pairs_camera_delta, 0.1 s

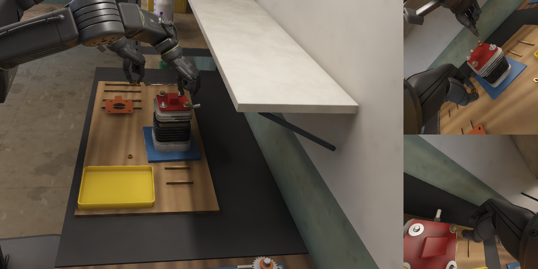R -42 -124 1150, -10 84 53, 96 23 -18, 10, tips 13 23 105, 13 55 105, 5 36 63, -8 34 56, -18 33 50. L -217 -174 1235, -9 84 54, -99 -4 -11, 3, tips 13 -29 104, 13 -51 105, 5 -38 52, -9 -35 47, -18 -35 43. Base. Camera 751, 10 -84 -54

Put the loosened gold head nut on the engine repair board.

R: position x=+2 y=-7 z=+14 rotation rx=+0.3 ry=+2.2 rz=+1.1 grip=+1 thumb thumb_x=+0 thumb_y=+0 thumb_z=-1 index index_x=+0 index_y=+0 index_z=+0 middle middle_x=+0 middle_y=+0 middle_z=+0 ring ring_x=+0 ring_y=+1 ring_z=+0 little little_x=+1 little_y=+0 little_z=+0 | L: position x=-18 y=+46 z=+29 rotation rx=+0.4 ry=-0.5 rz=-0.3 grip=-3 thumb thumb_x=+1 thumb_y=-12 thumb_z=-4 index index_x=+2 index_y=+10 index_z=-4 middle middle_x=+0 middle_y=+0 middle_z=+0 ring ring_x=+0 ring_y=+0 ring_z=+0 little little_x=+0 little_y=+0 little_z=+0 | base forward=+0 left=+0 turn_left=+0.0
